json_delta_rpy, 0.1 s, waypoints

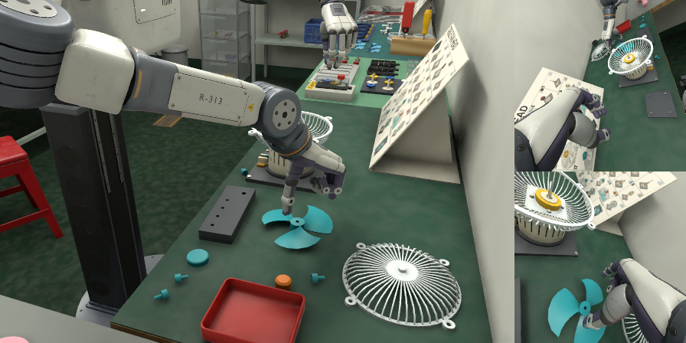R 515 -184 52, -1 -1 -100, 65 76 -1, 59, tips 15 -4 125, 15 97 125, 7 44 74, -10 40 66, -22 39 59. L 461 260 191, 0 -1 -100, -50 87 0, 24, tips 15 -27 124, 24 -66 126, 7 -67 125, -10 -41 66, -21 -39 60. Base. Camera 628 -820 459, -28 83 -48, 95 32 0

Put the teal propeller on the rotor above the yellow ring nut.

{"right": {"position": {"x": 0.0, "y": 0.0, "z": -4.0}, "thumb": {"thumb_x": 0.1, "thumb_y": 0.1, "thumb_z": 0.0}, "index": {"index_x": 0.0, "index_y": 0.2, "index_z": 0.0}, "middle": {"middle_x": 0.0, "middle_y": 0.0, "middle_z": 0.1}, "little": {"little_x": 0.5, "little_y": -0.1, "little_z": -0.1}}, "left": {"position": {"x": -0.6, "y": -0.2, "z": -0.1}, "rotation": {"roll": 0.2, "pitch": -0.2, "yaw": -0.8}, "grip": 0.26, "thumb": {"thumb_x": 0.0, "thumb_y": -0.4, "thumb_z": 0.0}, "index": {"index_x": 0.0, "index_y": 0.1, "index_z": -0.5}, "middle": {"middle_x": 0.0, "middle_y": -0.1, "middle_z": 0.0}, "ring": {"ring_x": 0.0, "ring_y": -0.1, "ring_z": -1.4}, "little": {"little_x": 0.2, "little_y": 0.1, "little_z": 0.1}}, "base": {"forward": 0.0, "left": 0.4, "turn_left": 0.0}}
